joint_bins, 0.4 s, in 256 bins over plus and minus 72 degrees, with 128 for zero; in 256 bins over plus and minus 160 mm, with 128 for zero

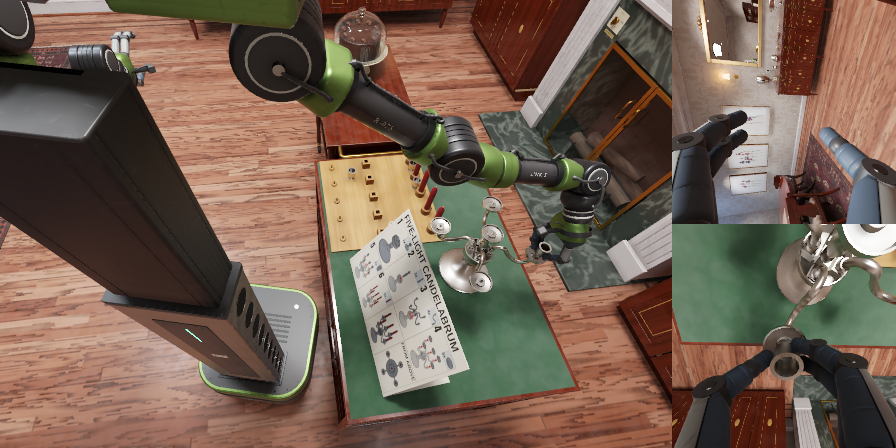R joints 78 47 33 -39 -77 -92, 149 -859 1017, 1 3 -100, 93 37 3, 20, tips 0 -19 144, 12 16 146, -12 20 146. L joints 14 -19 140 0 -81 0, 502 326 1232, 95 24 -18, -17 -4 -98, 80, tips 0 49 146, 12 -48 147, -12 -48 147. Torso joints 824. Base. Camera -347 -345 1817, 53 5 -85, 12 -99 2

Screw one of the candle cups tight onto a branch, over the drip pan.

131 108 166 143 149 68 45 128 124 129 128 131 129 128 131 129 128 128 128 128 128 128 162 128 128 128 128 128 128 128 128 128 128 128 128 128
